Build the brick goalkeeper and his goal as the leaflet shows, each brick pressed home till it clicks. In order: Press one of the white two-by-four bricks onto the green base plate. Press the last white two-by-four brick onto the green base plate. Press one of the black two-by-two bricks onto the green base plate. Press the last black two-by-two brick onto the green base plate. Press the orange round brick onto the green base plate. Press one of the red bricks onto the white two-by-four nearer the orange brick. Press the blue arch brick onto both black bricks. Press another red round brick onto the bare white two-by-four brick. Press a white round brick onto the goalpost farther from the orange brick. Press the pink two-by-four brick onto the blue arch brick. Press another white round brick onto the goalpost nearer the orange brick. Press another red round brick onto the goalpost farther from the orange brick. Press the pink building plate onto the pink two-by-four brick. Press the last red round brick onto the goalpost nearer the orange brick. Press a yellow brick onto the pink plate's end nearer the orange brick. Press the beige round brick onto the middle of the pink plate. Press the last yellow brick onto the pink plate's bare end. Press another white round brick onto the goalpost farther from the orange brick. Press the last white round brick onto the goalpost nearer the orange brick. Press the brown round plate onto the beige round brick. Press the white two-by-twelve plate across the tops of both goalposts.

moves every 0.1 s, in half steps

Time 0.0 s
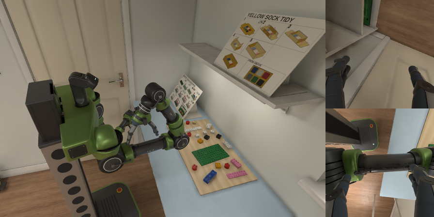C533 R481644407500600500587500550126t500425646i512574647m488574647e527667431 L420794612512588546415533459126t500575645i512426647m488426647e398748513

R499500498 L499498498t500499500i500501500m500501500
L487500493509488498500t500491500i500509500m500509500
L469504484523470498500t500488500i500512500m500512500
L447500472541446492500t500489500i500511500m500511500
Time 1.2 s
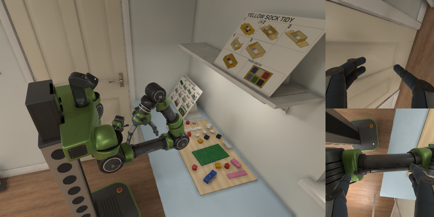C533 R481644407500600500587500550126t500425646i512574647m488574647e526667431 L397783598473559576518581443062t500540646i512461647m488461647e388753484

L451458490501410422500t500497500i500503500m500503500
L446462486496410425500t500492498i500506499m500506499
L441466481491408428500t500499500i500501500m500501500
L439470472486404431500t500501500
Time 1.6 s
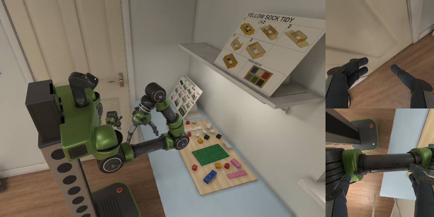C533 R481644407500600500587500550126t500425646i512574647m488574647e526667431 L387776595467577555581553475050t500534645i512466646m488466646e388752487

L437474464482402434500
L443478457478404439500
L449482450475410444500
L459484451475418451500
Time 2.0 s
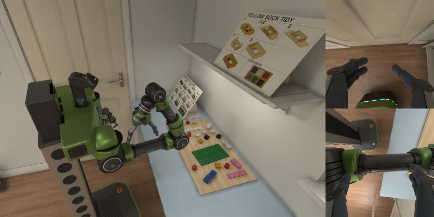C533 R481644407500600500587500550126t500425646i512574647m488574647e526667431 L377773587475594526596519523054t500536645i512465646m488465646e387752490

L468486455478428457500
L477488459480438464500
L482490465481448470500
L487490468482454473500
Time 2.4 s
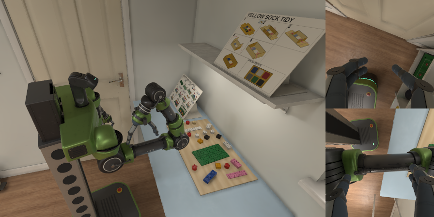C533 R481644407500600500587500550126t500425646i512574647m488574647e526667431 L373771579491599507583504555054t500536645i512465646m488465646e386752491

L490490473485460476500
L495492480490470483500
hold
L500498494497494497500
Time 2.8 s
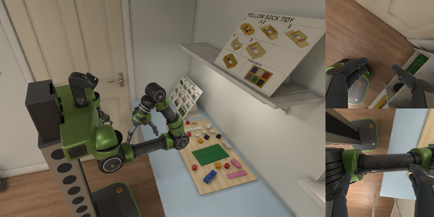C533 R481644407500600500587500550126t500425646i512574647m488574647e526667431 L373770576500600501573500568054t500536645i512465646m488465646e386752491

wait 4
L498498500
hold
hold
L499498498
R499496498 L499496498
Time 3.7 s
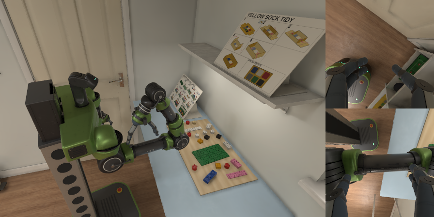C533 R481644407500600500587500550126t500425646i512574647m488574647e526667431 L373770576500600500573500568054t500536645i512465646m488465646e386752491

R499490498e500492500 L499490498e500492500
R499480498e500482500 L499480498e500480500
R499470498e500472500 L498468500e500468500
R499460498e500462500 L498458500e500458498
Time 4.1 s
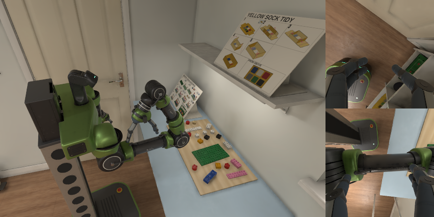C533 R481641407500600500587500550126t500425646i512574647m488574647e527664431 L372767576500600500573500568054t500536645i512465646m488465646e386750491

R499450498e500452500 L500450500e500452500
R499442498e500442500 L500440498e500448502
R499436498e500438500 L500436498e499448506
R499440498e500442500 L499440498e499448504
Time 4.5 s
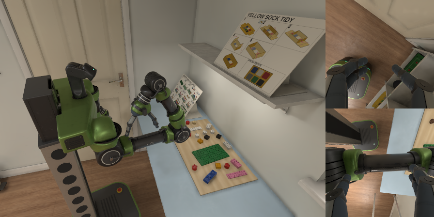C533 R481630407500600500587500550126t500425646i512574647m488574647e527654431 L373756576500600500573500568054t500536645i512465646m488465646e385741492

R499446498e500446500 L498444500e500448502
R499448498e500450500 L498448500e500448500
R499448498e500450500 L500448500e500448500
R499446498e500448500 L500446498e500448500
